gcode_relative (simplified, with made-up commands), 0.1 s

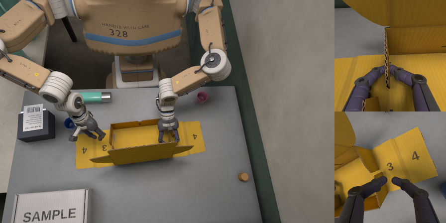R 470 -195 91, 29 16 -94, -40 -87 -28, 8, tips 0 -14 145, 0 10 144. L 532 109 16, 77 2 -64, 1 -100 -1, 0, tips 0 4 144, 0 -9 146. Base. Camera 696 -19 960, -33 14 -93, 13 99 10

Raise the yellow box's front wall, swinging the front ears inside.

T1 G91 G1 X8.7 Y-21.8 Z-3.9 A3.3 B0.9 C-3.7 S15.7
